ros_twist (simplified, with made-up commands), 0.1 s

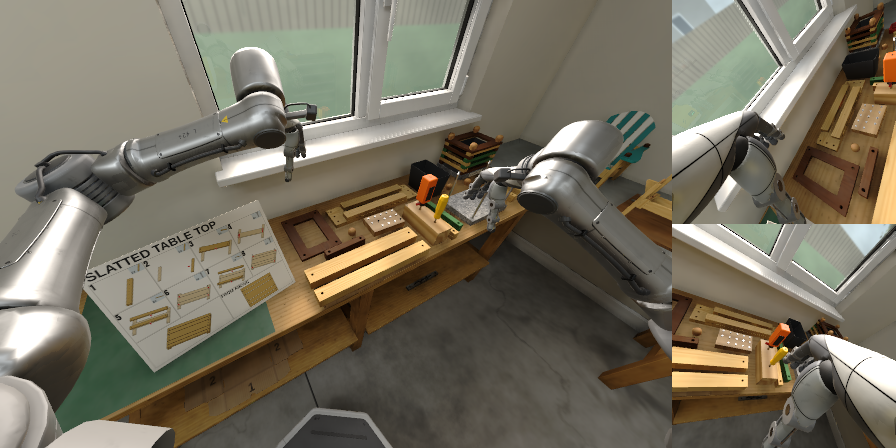R 593 -322 308, 0 0 -100, 100 0 0, 104, tips 9 -10 133, 25 112 135, 7 113 135, -11 113 131. L 657 148 380, 0 0 -100, -100 0 0, 104, tips 9 10 133, 25 -112 135, 6 -113 135, -11 -113 131. Base. Head 4 44. Camera 137 4 675, 72 6 -70, 8 -100 0

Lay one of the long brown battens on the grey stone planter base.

right_twist: {linear: {x: 0.003, y: 0.004, z: 0.000}, angular: {x: 0.00, y: 0.00, z: 0.00}}
right_gripper: {position: 0.104}
right_thumb: {thumb_x: 0.000, thumb_y: 0.000, thumb_z: 0.000}
right_index: {index_x: 0.000, index_y: 0.000, index_z: 0.000}
right_middle: {middle_x: 0.000, middle_y: 0.000, middle_z: 0.000}
right_ring: {ring_x: 0.000, ring_y: 0.000, ring_z: 0.000}
left_twist: {linear: {x: 0.003, y: 0.005, z: -0.002}, angular: {x: 0.00, y: 0.00, z: 0.00}}
left_gripper: {position: 0.104}
left_thumb: {thumb_x: 0.000, thumb_y: 0.000, thumb_z: 0.000}
left_index: {index_x: 0.000, index_y: 0.000, index_z: 0.000}
left_middle: {middle_x: 0.000, middle_y: 0.000, middle_z: 0.000}
left_ring: {ring_x: 0.000, ring_y: 0.000, ring_z: 0.000}
cmd_vel: {linear: {x: -0.140, y: 0.268}, angular: {z: -0.26}}
head: {pan: 0.00, tilt: 0.00}
